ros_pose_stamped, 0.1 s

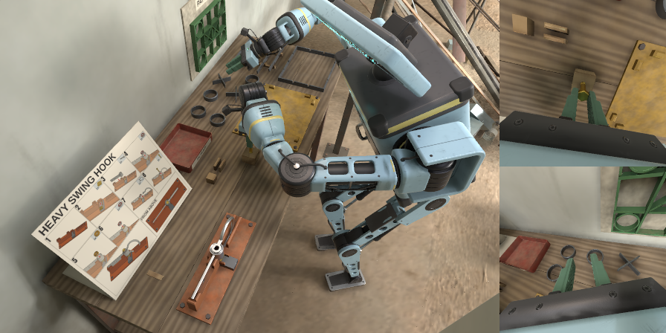R 514 -440 168, 81 -7 -58, -8 -100 0, 30. L 474 -100 95, 0 1 -100, -50 -86 -1, 18. Base. Camera 604 755 1001, -9 -63 -77, -99 14 1
right_pose: {position: {x: 0.5140, y: -0.4400, z: 0.1682}, orientation: {x: 0.888, y: -0.037, z: 0.458, w: 0.019}}
right_gripper: {position: 0.0298}
left_pose: {position: {x: 0.4742, y: -0.0999, z: 0.0953}, orientation: {x: -0.965, y: 0.261, z: 0.000, w: 0.003}}
left_gripper: {position: 0.0181}
base: {forward: 0.0000, left: 0.0000, turn_left: 0.000}

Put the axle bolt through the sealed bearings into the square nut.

right_pose: {position: {x: 0.5138, y: -0.4400, z: 0.1683}, orientation: {x: 0.888, y: -0.037, z: 0.458, w: 0.019}}
left_pose: {position: {x: 0.4845, y: -0.0912, z: 0.1303}, orientation: {x: -0.972, y: 0.236, z: 0.000, w: 0.003}}
left_gripper: {position: 0.0003}
